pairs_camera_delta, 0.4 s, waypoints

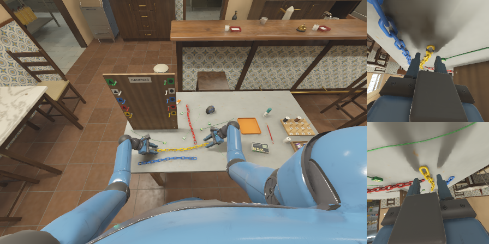R 163 148 959, -63 53 56, 16 80 -57, 44. L -189 190 930, 64 36 68, -16 -81 57, 38. Base. Camera 906, 0 -58 -82

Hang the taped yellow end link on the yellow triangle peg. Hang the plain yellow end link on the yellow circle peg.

R: position x=+0 y=+10 z=+14 rotation rx=+0.1 ry=+0.2 rz=+0.0 | L: position x=+0 y=+10 z=+14 rotation rx=+0.1 ry=-0.2 rz=+0.0 | base forward=+0 left=+0 turn_left=+0.0
